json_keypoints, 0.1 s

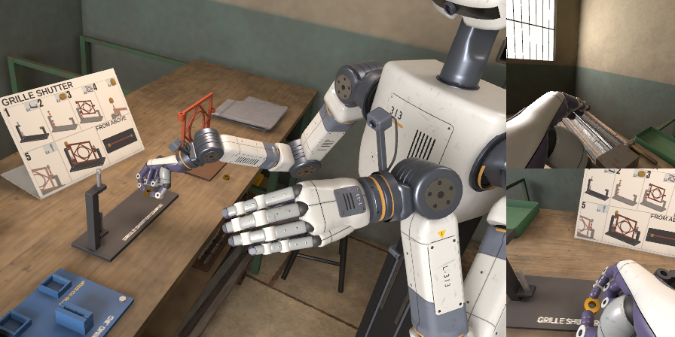R 510 -449 104, 45 20 -87, 40 -92 0, 9, tips 18 30 107, 18 62 108, 6 44 66, -10 41 59, -22 41 53. L 552 127 471, 57 -58 -58, -82 -38 -42, 96, tips 15 12 123, 21 -106 124, 4 -106 125, -13 -107 122, -28 -104 102. Camera 818 504 811, -48 -72 -51, -87 48 14
{"right": {"points": [455.5, -472.5, 208.3, 504.3, -435.5, 104.1, 515.8, -461.7, 104.1], "thumb": [18.0, 29.6, 106.5], "index": [17.9, 61.9, 108.3], "middle": [6.3, 44.4, 66.3], "ring": [-9.8, 41.4, 58.9], "little": [-21.7, 40.8, 53.2]}, "left": {"points": [483.8, 196.8, 540.5, 504.4, 105.2, 445.9, 599.8, 149.3, 495.1], "thumb": [15.0, 12.0, 123.1], "index": [21.1, -105.6, 124.2], "middle": [4.0, -106.2, 125.3], "ring": [-12.6, -106.9, 121.5], "little": [-28.2, -104.4, 102.2]}}

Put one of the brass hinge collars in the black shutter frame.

{"right": {"points": [512.7, -467.0, 216.3, 561.4, -431.4, 112.1, 570.4, -449.2, 112.1], "thumb": [18.0, 32.6, 104.5], "index": [18.2, 57.0, 106.0], "middle": [6.3, 44.4, 65.3], "ring": [-9.8, 42.4, 58.0], "little": [-20.8, 40.8, 52.5]}, "left": {"points": [484.1, 197.0, 540.4, 504.6, 105.2, 445.9, 600.0, 149.2, 495.1]}}
